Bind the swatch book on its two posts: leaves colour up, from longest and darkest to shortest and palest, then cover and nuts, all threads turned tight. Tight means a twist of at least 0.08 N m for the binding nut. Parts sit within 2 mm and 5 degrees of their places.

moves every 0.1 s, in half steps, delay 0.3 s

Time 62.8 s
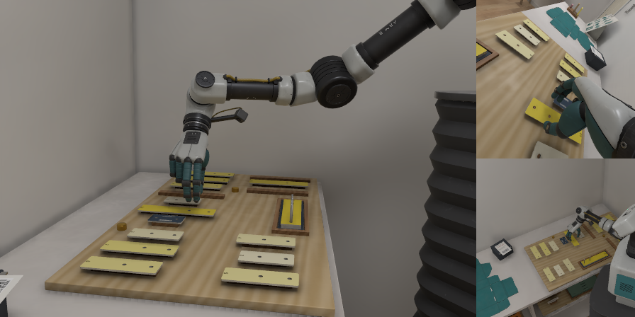C511 R479569487500600497486497401049t515515624i524579625m507579625r490540566l479539560e558506512

R503518498
R503510498
R504504500
hold
hold
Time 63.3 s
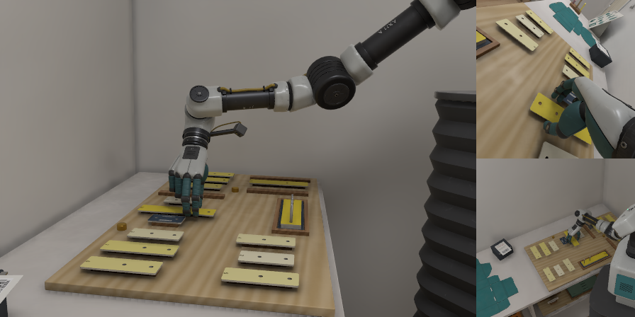C511 R479577487500600498486498401049t515515624i524579625m507579625r490540566l479539560e555506506

hold
hold
hold
hold
R506494499
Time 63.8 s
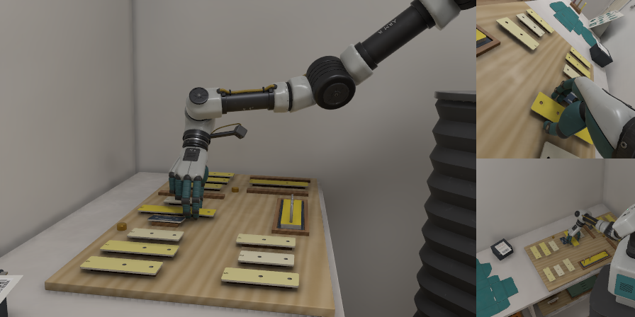C511 R479578487500600498486498401049t515515624i524579625m507579625r490540566l479539560e555506505

hold
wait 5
R502496499
hold
hold
R503496498
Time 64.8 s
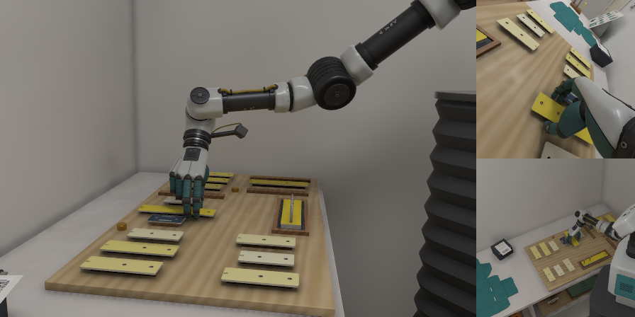C511 R479578487500600498486498401049t515515624i524579625m507579625r490540566l479539560e556506506

hold
hold
Rt500505500i500495500m500495500
hold
Ri500495500m500495500
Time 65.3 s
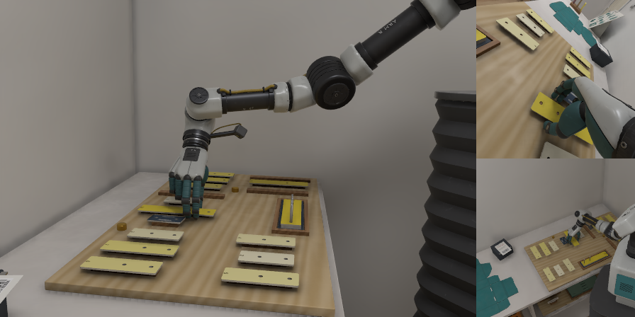C511 R479578487500600498486498401049t515515624i524579625m507579625r490540566l479539560e555506506

Rt499504500i500495500m500495500
Rt499499500m500495500
Rt500503500i499499500m500499500
Rt501513497i499496499m499496498r500500498l500500498
Rt502523495i499493498m499493497r500500497l500500497
